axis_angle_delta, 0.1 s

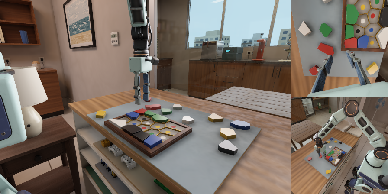R 520 179 72, 0 0 -100, -95 -30 0, 55. Base. Camera 105 -328 271, 62 73 -29, 76 -66 -2

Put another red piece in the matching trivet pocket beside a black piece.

position: 3.8 3.3 -0.1; rotation: 0.07 -0.13 0.99 3.7
base: 0.0 0.0 0.0
